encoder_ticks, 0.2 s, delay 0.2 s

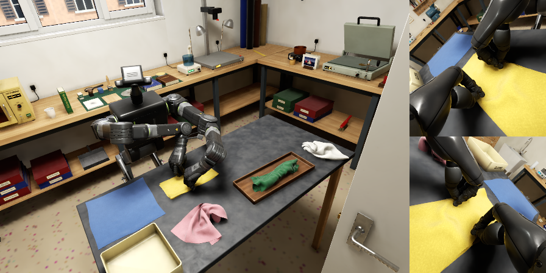R joints 120 0 -108 97 86 -103 154, 467 8 15, 10 2 -99, 51 -86 4, 0, tips 11 54 120, 20 44 123, 4 59 123, -13 49 122, -28 51 109. L joints 95 5 -72 40 113 -99 -80, 562 8 14, -11 2 -99, 51 86 -4, 0, tips 12 -53 120, 21 -47 125, 3 -56 123, -12 -45 120, -28 -50 109. Torso joints 180. Base. Camera 1318 -406 823, -70 46 -54, 59 80 -8
3411,2042,820,3156,3027,876,3800,0,11,54,120,20,44,123,4,59,123,-13,49,122,-28,51,109,3125,2106,1232,2503,3333,919,1139,0,12,-53,120,21,-47,125,3,-56,123,-12,-45,120,-28,-50,109,180,0,0,2048

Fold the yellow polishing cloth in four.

3419,2046,828,3157,3033,871,3796,0,19,76,107,19,28,114,4,53,121,-13,49,122,-28,51,109,3132,2104,1236,2503,3333,911,1146,0,20,-76,106,19,-30,116,4,-51,121,-12,-46,120,-28,-50,109,180,0,0,2048
